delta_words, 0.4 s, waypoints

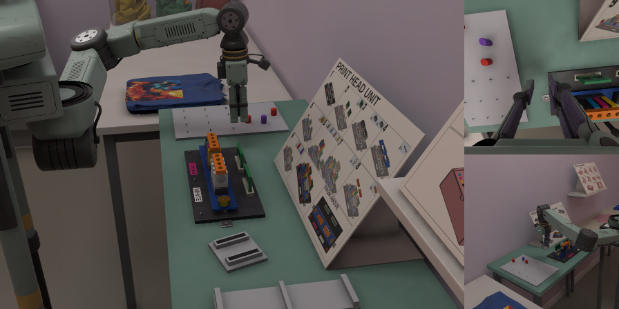R 10 545 1257, 5 100 -1, 4 -1 -100, 28. Base. Camera 644, -1 47 88, 100 1 0

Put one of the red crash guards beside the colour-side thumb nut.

R right 27 down 27 away 132 cw 3 tipleft 3 B500500500
